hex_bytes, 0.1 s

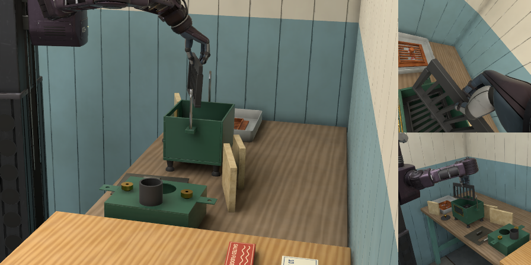R 1 361 1844, 0 100 0, 94 0 34, 6, tips 15 30 104, 17 49 105, 4 47 105, -10 44 102, -23 44 92. Base. Camera 683, 1 30 95, 100 -3 0

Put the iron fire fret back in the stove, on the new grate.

8037FD808800800800FFF800800800800800800800800800800800800800800800800800800
